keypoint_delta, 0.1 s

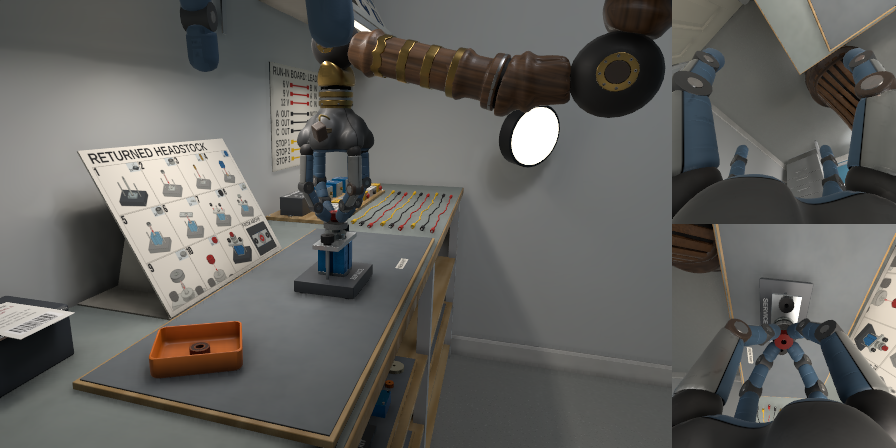R -1 169 830, 0 100 0, -53 0 85, 21, tips 0 -21 178, 20 0 179, -1 20 179, -21 -1 178. L -112 -47 249, 0 100 0, 15 0 99, 195, tips 0 110 179, 110 0 179, 0 -110 179, -110 0 179. Base. Camera 322, 0 23 97, 100 0 0

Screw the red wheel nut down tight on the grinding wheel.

R500500500482500509518500491t500510495i483499491m501482490r517500491 L500500500500500500500500500 B500500500
